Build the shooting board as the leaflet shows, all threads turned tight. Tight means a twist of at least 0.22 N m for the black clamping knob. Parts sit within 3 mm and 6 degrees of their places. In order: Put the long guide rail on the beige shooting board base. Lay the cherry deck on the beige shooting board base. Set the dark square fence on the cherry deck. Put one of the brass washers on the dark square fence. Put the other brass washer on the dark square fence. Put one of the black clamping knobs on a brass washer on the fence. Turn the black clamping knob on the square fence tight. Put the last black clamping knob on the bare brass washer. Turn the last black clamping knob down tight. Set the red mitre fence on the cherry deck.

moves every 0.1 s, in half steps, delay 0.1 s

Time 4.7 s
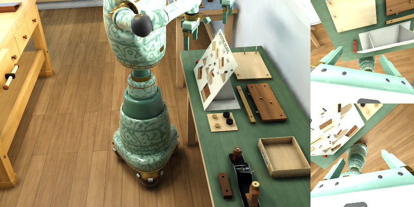C536 R534702635500600501457501410110e477654590 L593706712501600500457500410110e578651784

B504491491
B502498497
B504500496
B508499492
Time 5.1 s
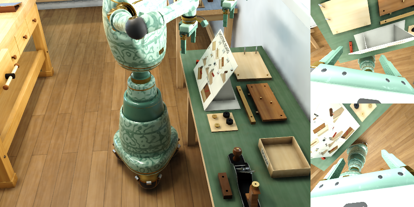C536 R532701632500600500455500410110e475654586 L593706708501600500455500411110e580651779

B511498488
B514498485
B516497483
B518496480
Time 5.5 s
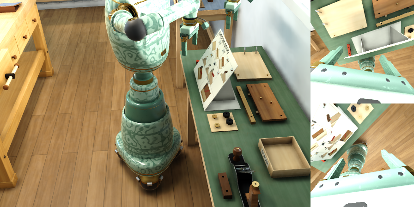C536 R533701625500600500451500413110e474654583 L597706698501600500451500413110e587651770

B521496477
B523496475
B524496474
B525495472
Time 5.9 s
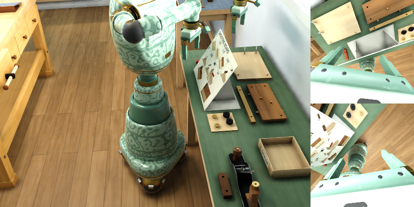C536 R534701615500600500446500416110e472654578 L603706684501600500445500416110e595651759

B526495471
B526495471
B526495472
B525495472
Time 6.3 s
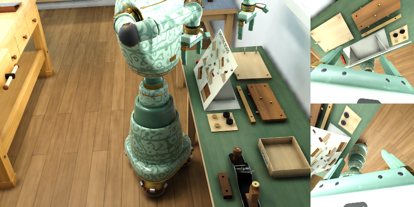C536 R534701601500600500438500422110e468654569 L609706663501600500437500422110e610651736

B524495473
B523496475
B521496477
B519496479
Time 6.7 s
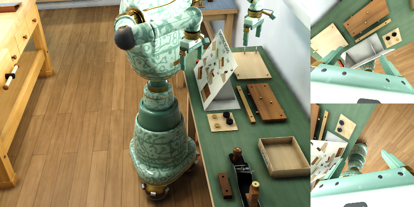C536 R532701591500600500433500426110e466654564 L612706647501600500432500427110e617651722

B517497482
B514498485
B511498487
B508498491
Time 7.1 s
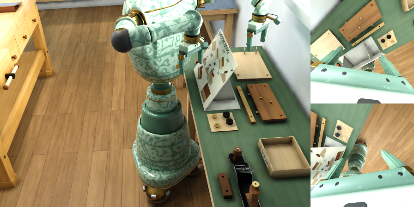C536 R531701583500600500428500430110e462654559 L614706634500600500428500431110e624651706

B505499495
hold
hold
hold
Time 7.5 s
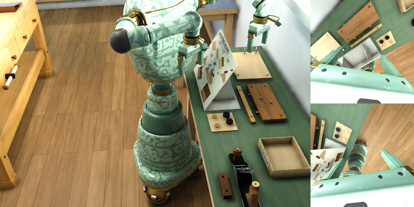C536 R531701581500600500428500431110e462654559 L614706632500600500427500431110e625651704

hold
hold
R490502497500508500500 L499512502500504500460
R481506493502518501500 L500528504500510500460
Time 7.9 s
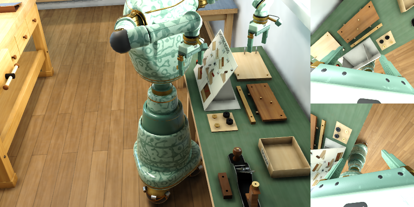C536 R531701581500600500427500431110e462654559 L614706632501600499427500432110e625651704

R464512485502534501500 L499544506500514500460
R451518477500548500500 L496556507500518500463
R443520475500554500500 L496554507500518500500
R441522474499558502500 L498548508500516500500
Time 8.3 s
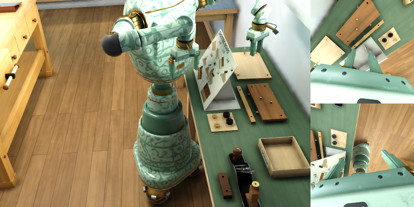C536 R521705577500600501408501460110e450658559 L613718634500600500419500442037e627659705

R439522473499560502500 L499544506500516500500
R438522472499560502500 L499542506500514500500
R438522472499560502500 L497542505500514500500
R438522472499560502500 L497542505500514500500
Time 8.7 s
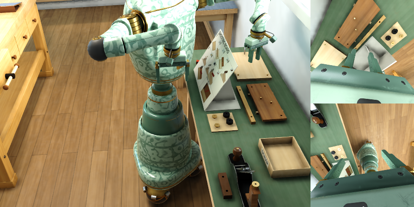C536 R507710570500600501400500505110e435664562 L613728635500600500413500451037e628665705

R439522473500560500500 L499542506500514500500
R439522473500558500500 L499542506500514500500
R441522474499552502500 L499542506500514500500
R443520475499546502500 L499542506500514500500
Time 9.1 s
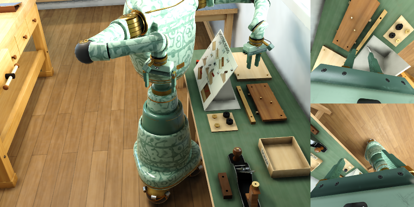C536 R494716564500600501412500548110e422669568 L613738636500600500408500461037e629671706

R457514478499530502500 L500540504500514500500
R469510486499516502500 L500542504498514499500
R485506493 L497542505498514499500
L499542506500514500500
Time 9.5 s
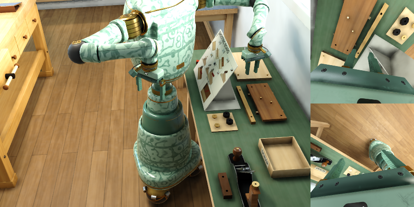C536 R487718560500600501421499561110e416671572 L613746637500600500405500470037e629676706

R499500502500500500500 L499542506500514500500
L499542506500514500500
R500498500 L497542505500514500500
L500542504500514500500
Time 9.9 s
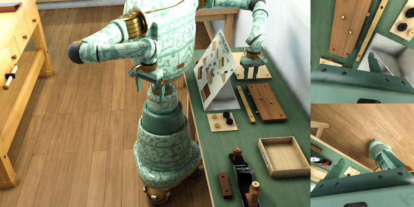C536 R487718560500600501421499561110e416671572 L612755638500600500402500481037e628681706

L500542504500514500500
L499542506500514500500
L499542506498512499500
L499540506498510499500
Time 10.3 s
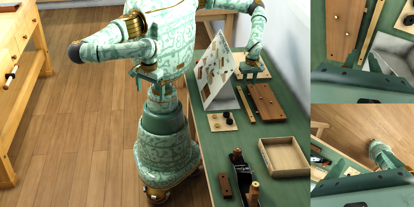C536 R487718560500600501421499561110e416671572 L612765639500600500400500491037e628687706

L497540505500508500500
L498536503
L501526503
L501516503
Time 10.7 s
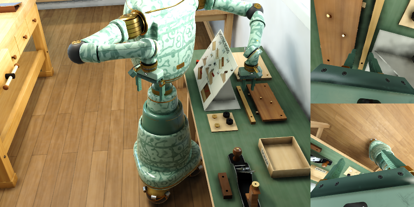C536 R487718560500600501421499561110e416671572 L612774639500600500400500496037e626693706

L499508502
hold
hold
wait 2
L496508500
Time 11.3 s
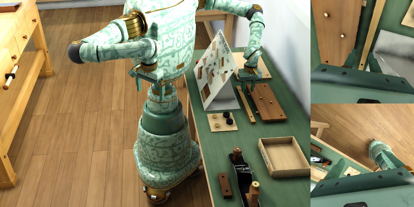C536 R487718560500600501421499561110e416671572 L612775640500600500400500496037e626694706

L489520498
L485534498
L485542498
L489542498
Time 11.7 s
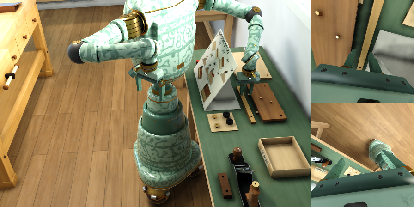C536 R487718560500600501421499561110e416671572 L609782639500600500400500496037e624698704

L495538501
L497526501
L497516501
L500508500
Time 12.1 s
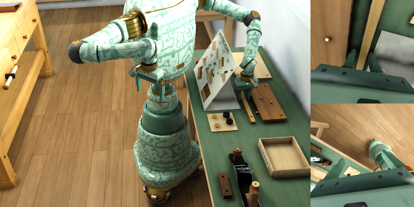C536 R487718560500600501421499561110e416671572 L608788639500600500400500496037e623701703

hold
hold
L499498502498500499463
hold
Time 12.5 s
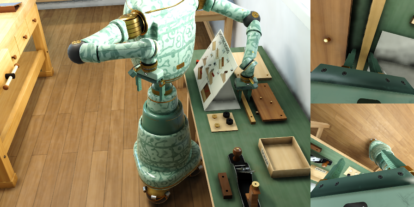C536 R487718560500600501421499561110e416671572 L608789639500600499400500496023e623702703

L500500500500500500500
hold
L500498500
hold
hold
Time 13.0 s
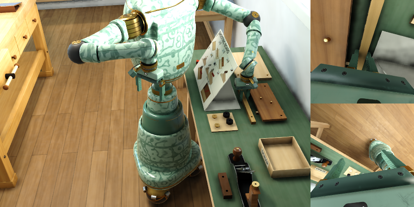C536 R487718560500600501421499561110e416671572 L608789639500600500400500496022e623702703

hold
L499494502
L501488503
L504478505
L507472511
L513466524
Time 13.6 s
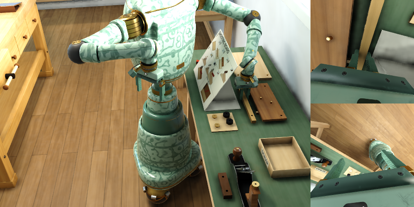C536 R487718560500600501421499561110e416671572 L609786640500600499400500496022e624699705

L521466539
L530464555
L536466571
L539472587502502501500
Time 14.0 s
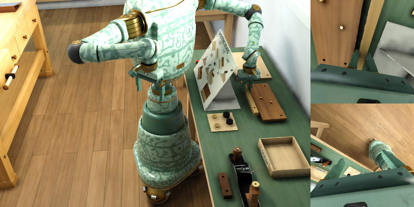C536 R487718560500600501421499561110e416671572 L613779648500600499400500496022e626695713

L539478598
L534486602
L527492605500502500500
L518496609
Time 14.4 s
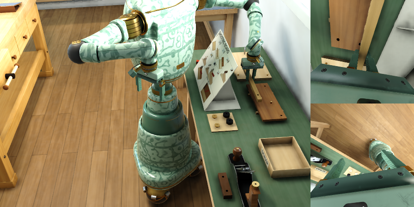C536 R487718560500600501421499561110e416671572 L622774668500600500400500497022e626689734

L509500608
L502502609
L495504609
L487504607500502500500
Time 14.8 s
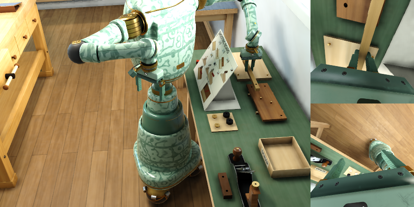C536 R487718560500600501421499561110e416671572 L625774692500600499400500498022e619683755

L479504607
L473504605
L465506603502500501500
L461506595e447466549
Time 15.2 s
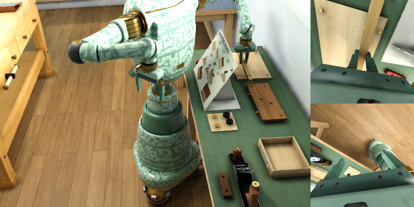C536 R487718560500600501421499561110e416671572 L621776716500600499400500499022e608675772

L461508587e448470543
L472506562e462480528
L480504537
L489502519
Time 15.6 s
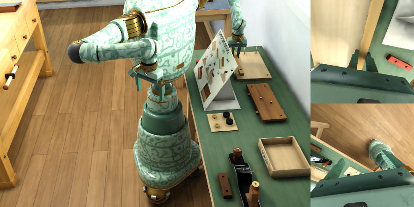C536 R487718560500600501421499561110e416671572 L613777735500600499400500499022e597668781

L495500509
hold
hold
L500500500
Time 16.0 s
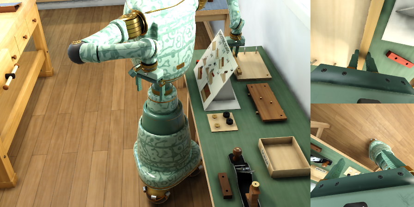C536 R487718560500600501421499561110e416671572 L612778737500600500400500499022e596668781

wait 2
L500500500
L500502500498500499500
L500506500
L500508500
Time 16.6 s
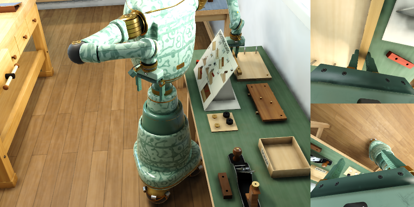C536 R487718560500600501421499561110e416671572 L612778737500600499400500499022e596668781

L500510500
L498510499
L500510500
L500508500
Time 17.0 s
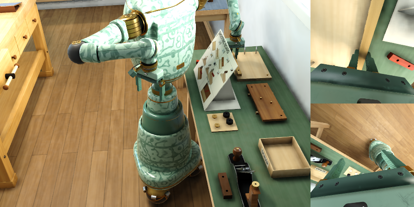C536 R487718560500600501421499561110e416671572 L611781736500600499400500499022e598669780

L500508500
L500510500
L499510502
L499510502
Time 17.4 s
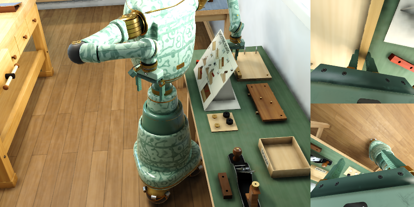C536 R487718560500600501421499561110e416671572 L612783736500600499400500499022e599670779

L500508500
L498508499
hold
hold
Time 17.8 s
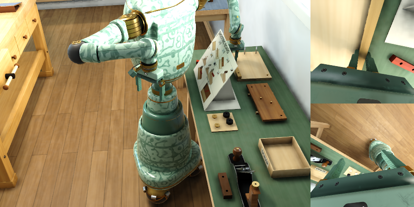C536 R487718560500600501421499561110e416671572 L611785736500600499400500499022e600671778

hold
L500502500500500500516
hold
hold
hold
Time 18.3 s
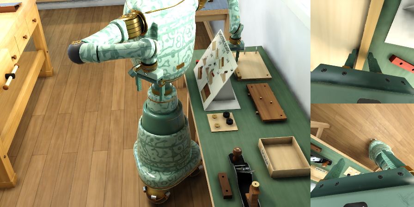C536 R487718560500600501421499561110e416671572 L611785736500600499400500499038e601671778

L500494500
L500488500
L504480498
L508472491500502500500
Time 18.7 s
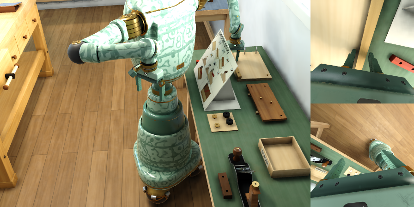C536 R487718560500600501421499561110e416671572 L612784736500600499400500499038e600671779

L520468475500508500500
L535472454500512500500
L547480435500516500500
L554486423500518500500
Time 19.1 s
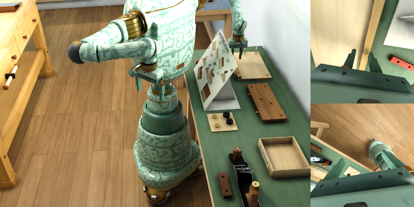C536 R487718560500600501421500561110e416671572 L617777729500600499400500505038e602671777

L555492414500520500500
L552494410500522500500
L547494407501520498540
L543494407501520498540
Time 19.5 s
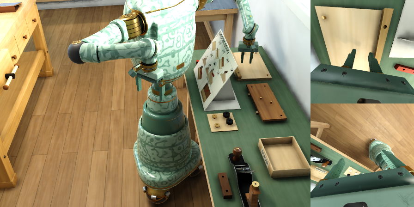C536 R487718560500600501421499561110e416671572 L628776712499600499402500519038e611677768

L538494403498520499540e546526425
L531496402498520499513e542520423
L527494402499522497500e537520420
L522494399500522500500
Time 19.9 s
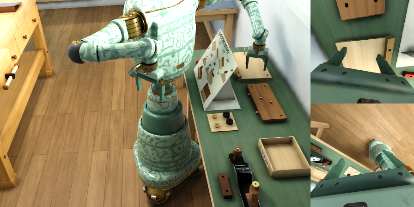C536 R487718560500600501421499561110e416671572 L637774688500600499407500536089e623685748

L517494398500520500500
L510496399498520499500
L504494397498520499500
R499500502 L500494397500520500500
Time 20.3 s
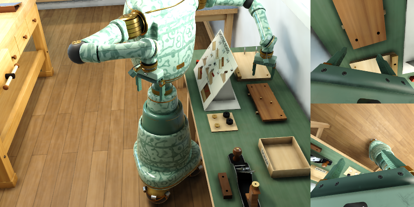C536 R487718560500600501421499561110e416671572 L640773665500600499414500551089e627689728

L494494398500520500500
L491494396499520497500
L485494402499518497500
L482494407498514499500e487504413
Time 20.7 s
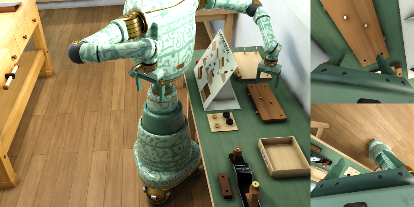C536 R487718560500600501421499561110e416671572 L638772642500600500423500563089e627692707

L483496424498508499500
L487496448498504499500
L493498473
L499498490
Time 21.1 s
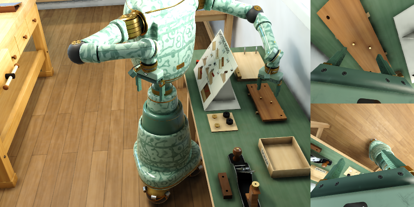C536 R487718560500600501421499561110e416671572 L635771628500600499426500568089e624692695

L498500499
hold
hold
hold
L499508502
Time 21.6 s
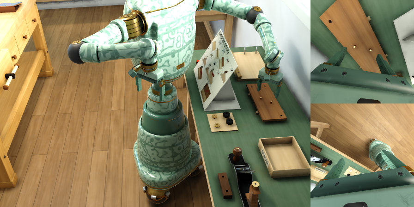C536 R487718560500600501421499561110e416671572 L635771627500600499426501567089e624693695

L499518502
L499528502
L500536500
L499538502
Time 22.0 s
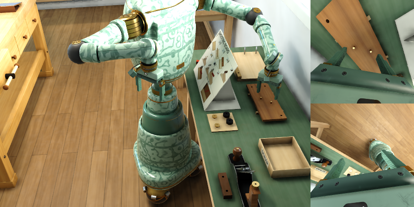C536 R487718560500600501421499561110e416671572 L635775627500600499426501567089e623695695

L499534502
L499524502
L500512500
L500504500
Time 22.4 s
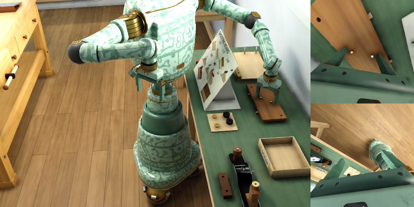C536 R487718560500600501421499561110e416671572 L634783627500600499426501568089e621699693

hold
hold
L500500500500500500460
L500500500500500500460
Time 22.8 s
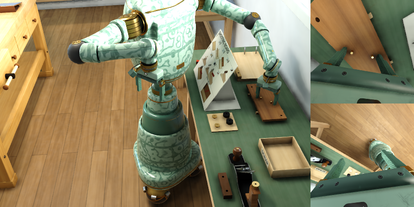C536 R487718560500600501421499561110e416671572 L635783627500600499426501567089e621699693

L499498502500500500460
L499498502500500500490
L500498500500500500490
L500498500500500500490
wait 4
L500494500
L500486504
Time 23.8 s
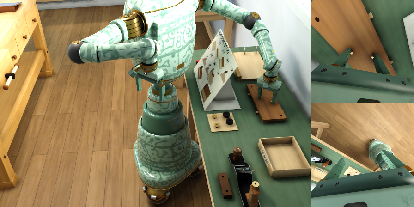C536 R487718560500600501421499561110e416671572 L635783627500600499426501567067e621699693

L500478516
L503474534
L506470560
L507470584502502501500
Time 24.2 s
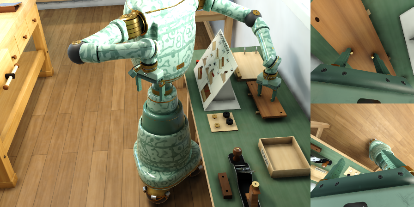C536 R487718560500600501421499561110e416671572 L635779632500600499426501567067e625696702

L508474598
L508478603e513470594
L508480603
L508480606500502500500
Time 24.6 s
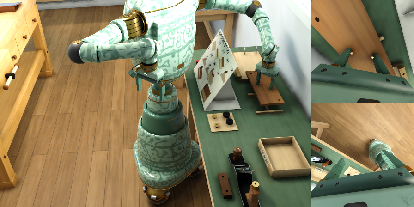C536 R487718560500600501421499561110e416671572 L637774653500600499427501568067e628690723

L509480608
L508482606
L508482606
L508482606502502501500
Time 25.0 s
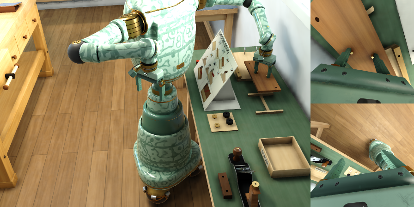C536 R487718560500600501421499561110e416671572 L639770676500600499428501569067e624685745

L508482606
L508482606
L508482606
L509486604
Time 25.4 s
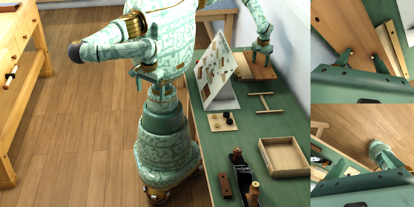C536 R487718560500600501421499561110e416671572 L641767697500600499428501570067e618680758

L508494598
L507500589
L505504564503502499500
L503504542
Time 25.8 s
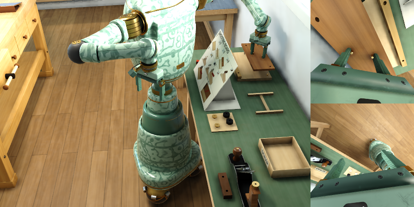C536 R487718560500600501421499561110e416671572 L643766720500600499428501570067e607674772

L502502520
L499498509
hold
L500498500
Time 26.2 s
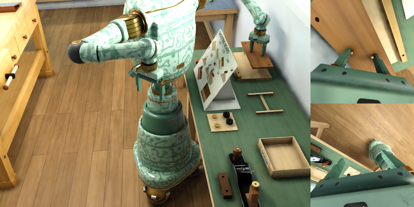C536 R487718560500600501421499561110e416671572 L643767724500600500429500570067e606673773

hold
hold
hold
L500500500
L500502500
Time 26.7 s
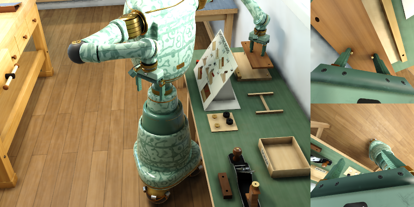C536 R487718560500600501421499561110e416671572 L644767724500600500429500570067e606673773

L500504500
L500508500
L499508502
L499508502
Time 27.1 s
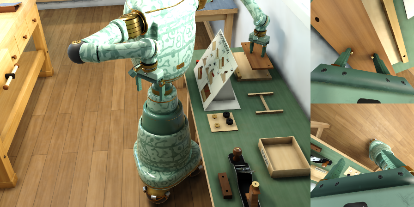C536 R487718560500600501421499561110e416671572 L644769724500600500429500570067e607674773

L500508500
L498508499
L498508499
L500508500
